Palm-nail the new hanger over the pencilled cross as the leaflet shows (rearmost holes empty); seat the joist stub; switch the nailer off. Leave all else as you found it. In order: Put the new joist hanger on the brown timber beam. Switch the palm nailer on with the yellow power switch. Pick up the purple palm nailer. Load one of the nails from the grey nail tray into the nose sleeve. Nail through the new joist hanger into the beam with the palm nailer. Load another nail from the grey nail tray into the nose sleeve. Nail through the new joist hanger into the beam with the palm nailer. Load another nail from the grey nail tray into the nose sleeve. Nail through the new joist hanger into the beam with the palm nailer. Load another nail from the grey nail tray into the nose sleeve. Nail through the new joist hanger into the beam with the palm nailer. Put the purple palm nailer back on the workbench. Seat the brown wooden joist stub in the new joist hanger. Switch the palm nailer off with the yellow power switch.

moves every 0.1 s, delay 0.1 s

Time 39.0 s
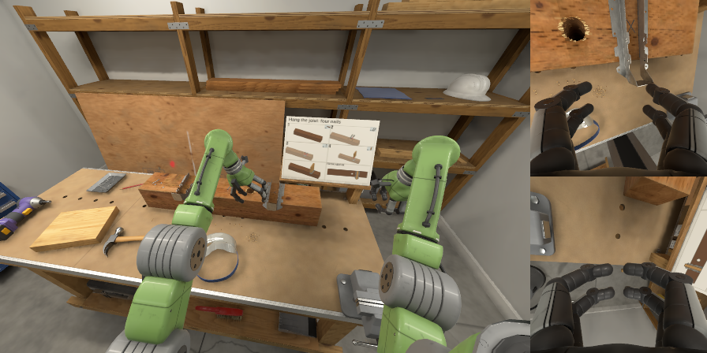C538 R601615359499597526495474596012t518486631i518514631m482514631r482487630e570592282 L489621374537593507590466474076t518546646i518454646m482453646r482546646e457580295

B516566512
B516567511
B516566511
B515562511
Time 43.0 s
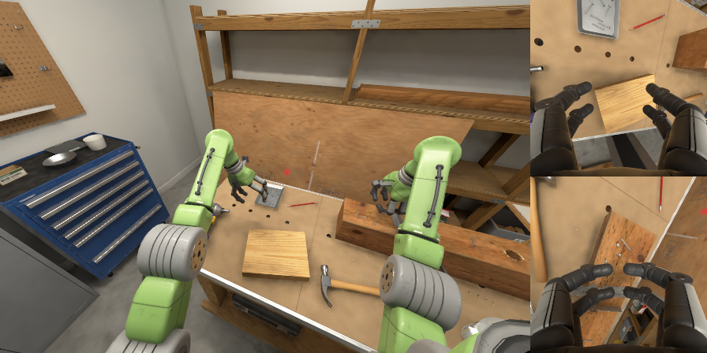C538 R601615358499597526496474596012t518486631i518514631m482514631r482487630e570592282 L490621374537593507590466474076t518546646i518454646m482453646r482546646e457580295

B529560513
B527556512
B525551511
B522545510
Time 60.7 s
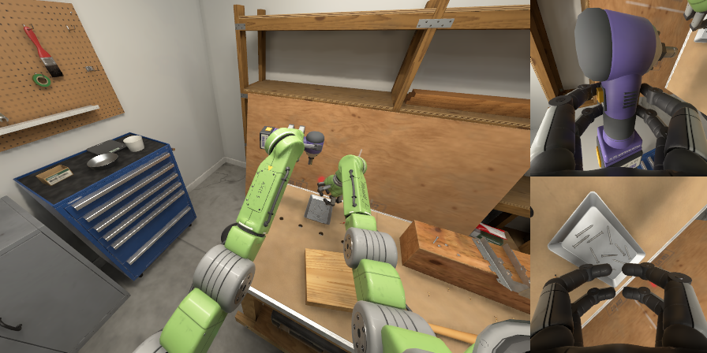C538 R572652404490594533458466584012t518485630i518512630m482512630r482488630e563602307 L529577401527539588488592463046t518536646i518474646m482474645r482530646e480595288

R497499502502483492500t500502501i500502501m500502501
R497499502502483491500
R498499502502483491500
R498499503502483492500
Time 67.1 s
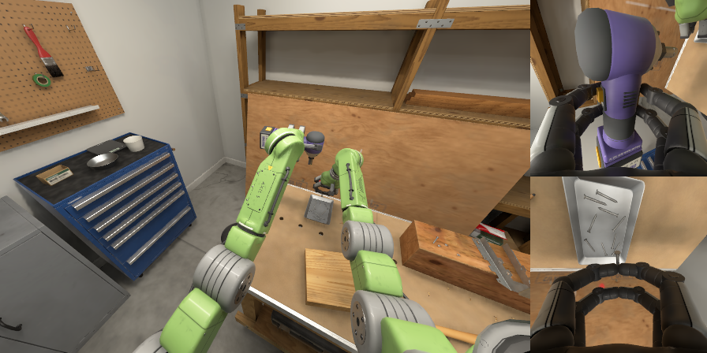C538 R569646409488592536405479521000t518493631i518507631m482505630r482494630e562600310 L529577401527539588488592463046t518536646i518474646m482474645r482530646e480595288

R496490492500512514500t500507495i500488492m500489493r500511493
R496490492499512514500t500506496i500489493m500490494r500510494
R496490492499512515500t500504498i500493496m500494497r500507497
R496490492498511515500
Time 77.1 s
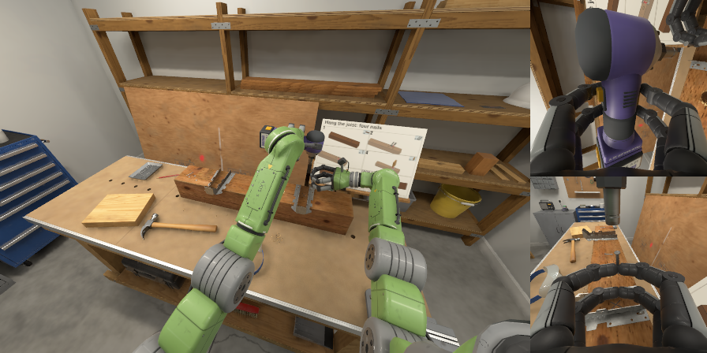C538 R548616396413526542543496590000t518493630i518507631m482505631r482494630e572601298 L529577401527539588488592463046t518536646i518474646m482474645r482530646e479593288

R492493500
R493494499501499500500
R495495498
hold
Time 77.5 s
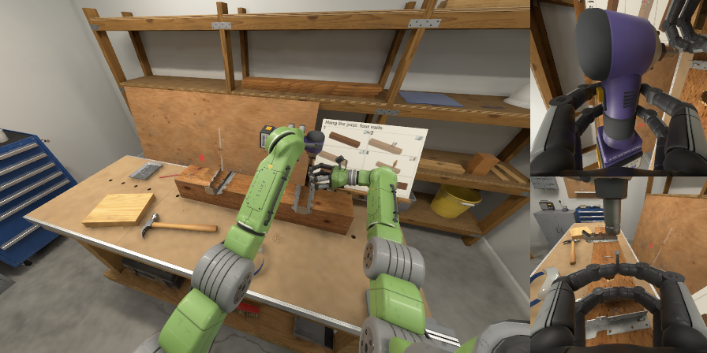C538 R546614397413526542542496590000t518493630i518507631m482505631r482494630e571600298 L529577401527539588488592463046t518536646i518474646m482474645r482530646e480593288

hold
hold
hold
R499497496499500500500t500503498i500495496m500495497r500505497
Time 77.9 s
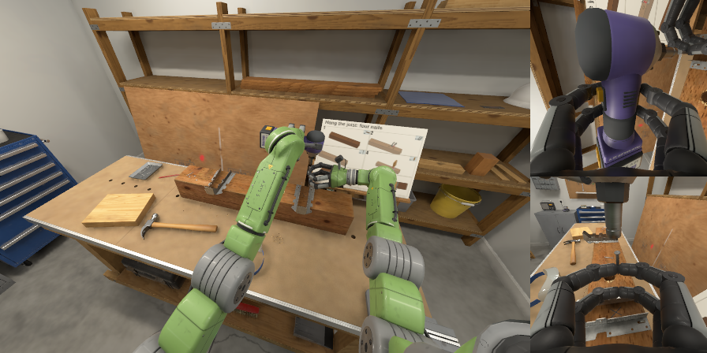C538 R545614397413526542542496591000t518493630i518507631m482505631r482494630e571600298 L529577401527539588488592463046t518536646i518474646m482474645r482530646e480593288

R498496496t500502499i500496497m500496498r500504498
R498495496498500501500m500497498r500503498
R498494495i500496498e501501503
R498494495498500501500
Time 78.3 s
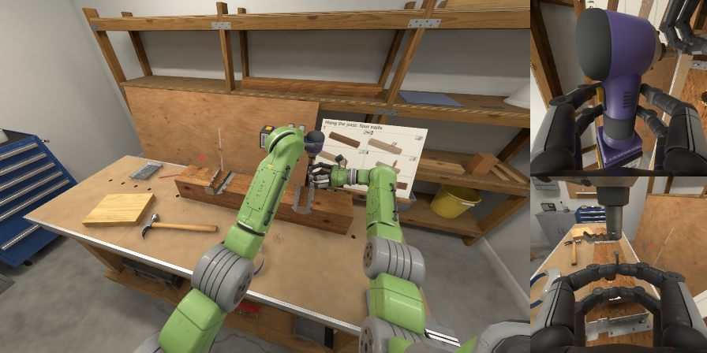C538 R545613397413526541542498591000t518493631i518507630m482506631r482494631e571599298 L529577401527539588488592463046t518536646i518474646m482474645r482530646e480593288

R498495496
R498496497i500497498
R498498496t500501499
Rm500497499r500502499
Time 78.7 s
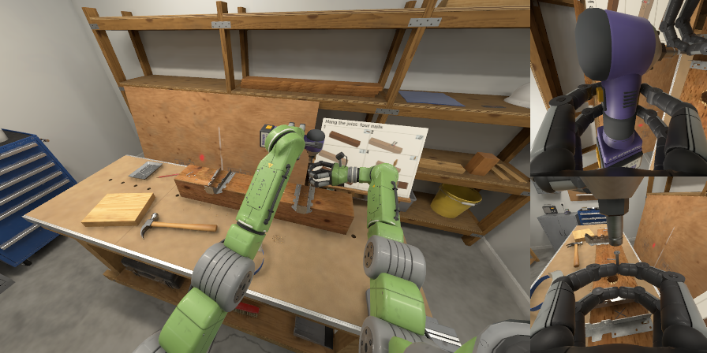C538 R545611396413526541542500591000t518493631i518507631m482506631r482494630e571599298 L529576401527539588488592463046t518536646i518474646m482474645r482530646e480592288

hold
Rt500501500i500498499m500498499
hold
Li499535485m499535486r499456477
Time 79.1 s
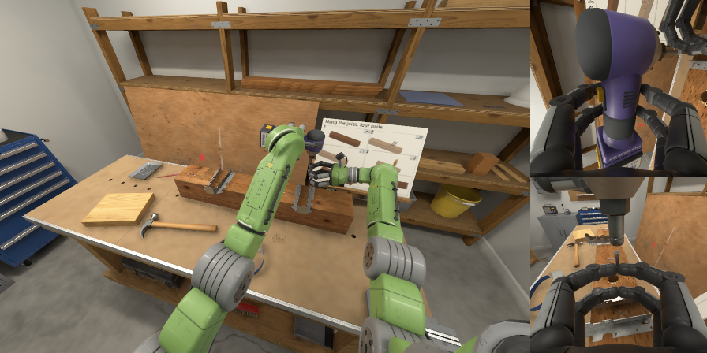C538 R545611396413526541542500591000t518492631i518507630m482506631r482493631e571599298 L529576401527539588488592463046t518536646i518474646m482474645r482530646e480593288

Rt500501499 Li499535485m499535486r499456477
Li499535485m499535486r499456477
R498496498499500500500 Li499535484m499536485r499456476
R498494498 Li499535484m499536485r499456476
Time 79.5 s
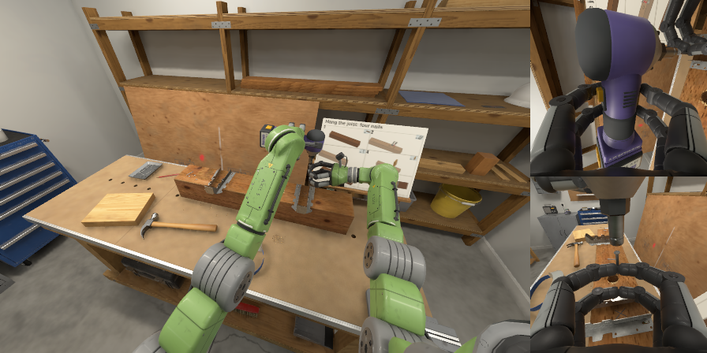C538 R545611396412526541542500591000t518492631i518507630m482506631r482493631e571599298 L529576401527539588488592463046t518536646i518474646m482474646r482530646e480592288

R499494498499500500500 Li499535485m499535486r499456477
R499494497 Li499535485m499535485r499456477
R499494497
hold
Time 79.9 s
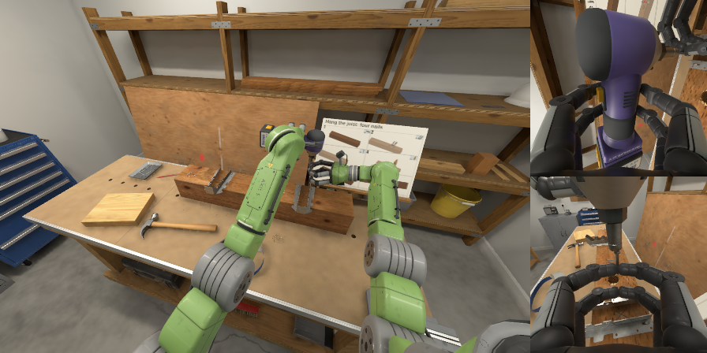C538 R545609396412527540542502591000t518492631i518507630m482506631r482493631e571598298 L529576401527539588488592463046t518536646i518474646m482474646r482530646e480592288

R499496497
R498496497
R498496497
R498496497
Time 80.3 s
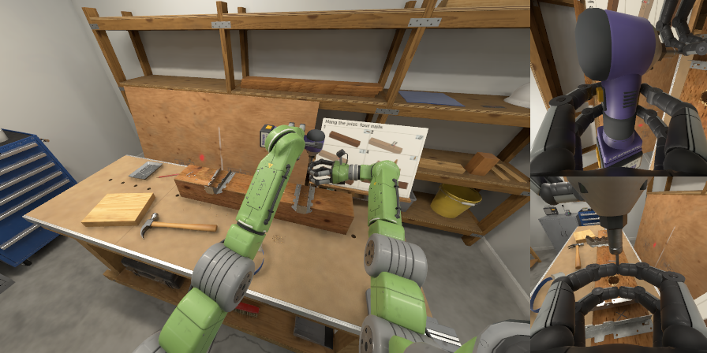C538 R545608396412527540542502591000t518492631i518507630m482506631r482493631e571597298 L529576401527539588488592463046t518536646i518474646m482474646r482530646e480592288

R499495498
R499495498
R499496497
R499496497
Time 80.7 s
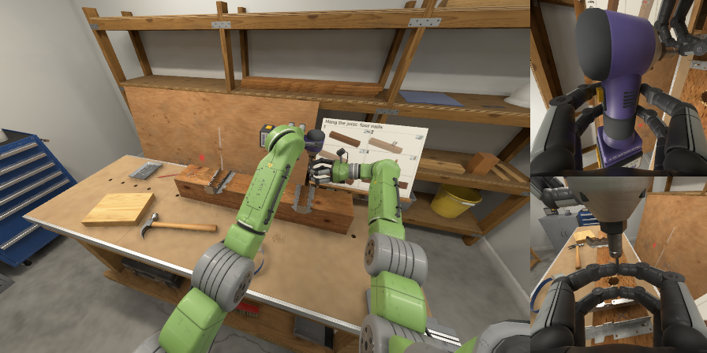C538 R545607396412527540542502591000t518492631i518507630m482506631r482493631e571597299 L529576401527539588488592463046t518535646i518474646m482474646r482530646e480592288

hold
hold
hold
R498500497
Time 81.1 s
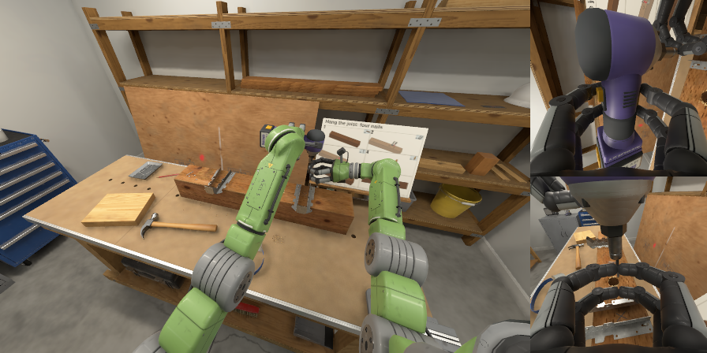C538 R545606396412527540542502591000t518492631i518507630m482506631r482493631e571597298 L529576401527539588488592463046t518536646i518474646m482474646r482530646e480592288

R498502497
R498503497
R498503496
R498503496
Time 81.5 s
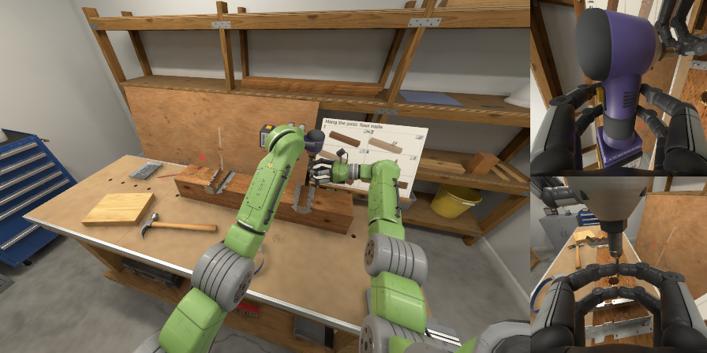C538 R545608396412527540542502591000t518492631i518507630m482506631r482493631e571597298 L529576401527539588488592463046t518536646i518474646m482474646r482530646e480592288

R499502497
hold
hold
R498498497
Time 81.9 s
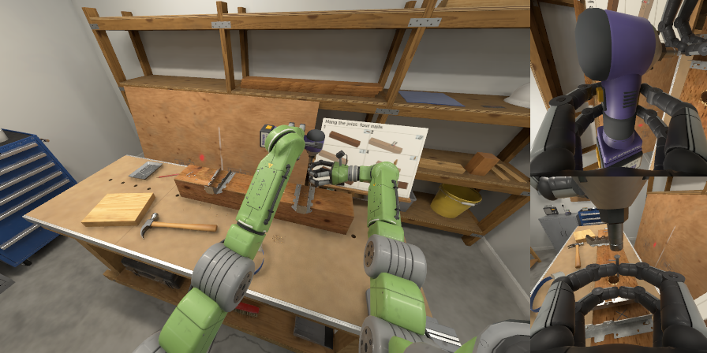C538 R545609396412527540542502591000t518492631i518507630m482506631r482493631e571598298 L529576401527539588488592463046t518536646i518474646m482474646r482530646e480592288

hold
Li499535485m499535486r499456477
Li499535485m499535486r499456477
Li499535484m499535485r499456476
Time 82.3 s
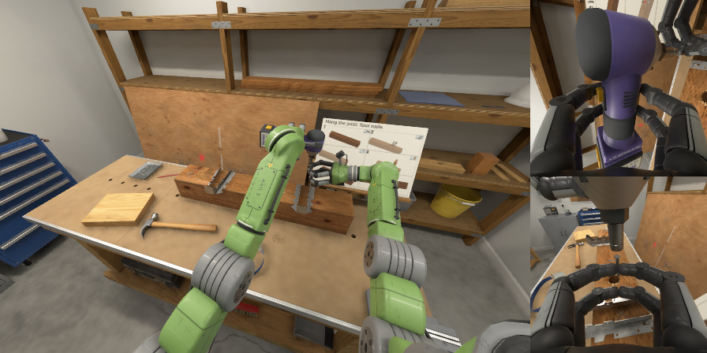C538 R544609396412527540542502591000t518492631i518507630m482506631r482493631e571598298 L529576401527539588488592463046t518536646i518474646m482474646r482530646e480592288

Li499535484m499536485r499456476
Li499535485m499535486r499456477
R499497497 Li499535485m499535486r499456477
R499495497 Li499535485m499535486r499456477
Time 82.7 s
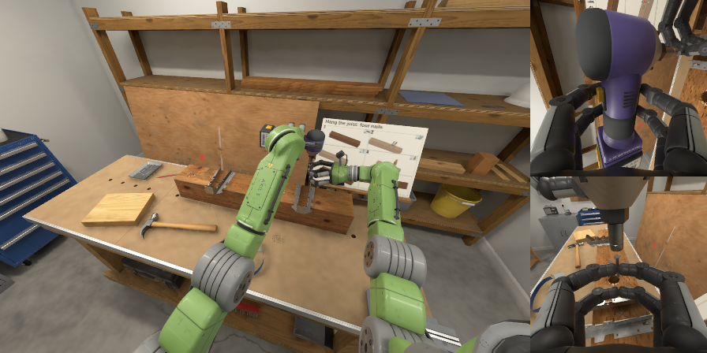C538 R544609396412527540542502591000t518492631i518507630m482506631r482493631e571598298 L529576401527539588488592463046t518536646i518474646m482474646r482530646e480592288

R499494497 Li499535485m499536485r499456477
R499495497 Li499535485m499536485r499456477
R499495497 Li499535484m499535485r499456476
Li499535484m499535485r499456476
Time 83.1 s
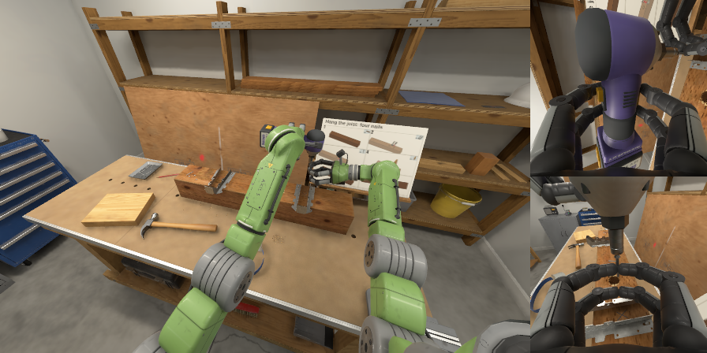C538 R545608396412527540542502591000t518492631i518507630m482506631r482493631e571598298 L529576401527539588488592463046t518536646i518474646m482474646r482530646e480592288

R499496498 Li499535485m499535486r499456477
Li499535485m499535486r499456477
Li499535485m499536485r499456477
R498498497 Li499535485m499536485r499456477
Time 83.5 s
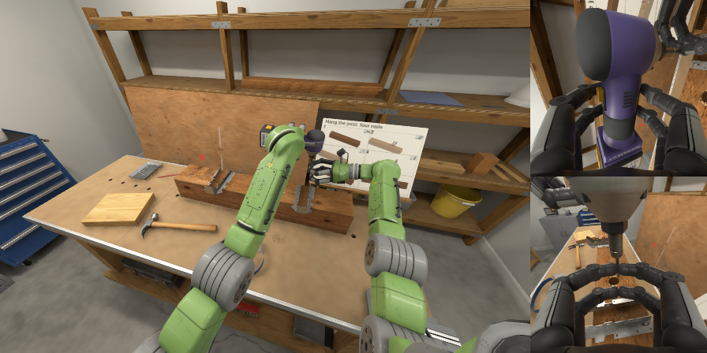C538 R545607396412527540542502591000t518492631i518507630m482506631r482493631e571597298 L529576401527539588488592463046t518536646i518474646m482474646r482530646e480592288

Li499535484m499535485r499456477
Li499535484m499535485r499456477
Li499535484m499535485r499456477
Li499535485m499535485r499456477
